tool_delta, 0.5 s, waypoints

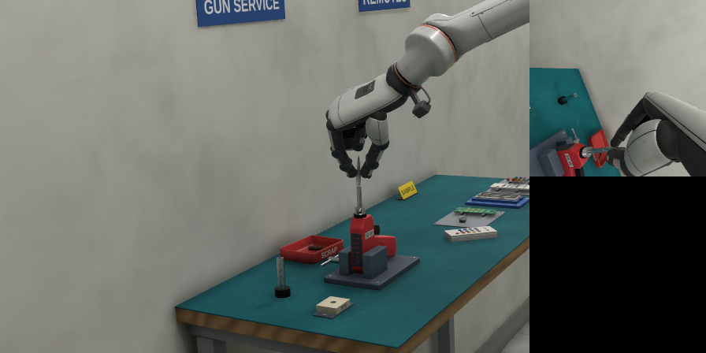R 154 306 1546, 2 89 46, -97 -9 23, 0, tips 21 52 177, 23 78 178, 9 63 96, -14 59 85, -31 57 78. Base. Camera 1305, -1 20 98, 100 7 0

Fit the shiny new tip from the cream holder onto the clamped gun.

R501499503500500500501t501503499i500496499m500500500r500500500l500500500 B500500500
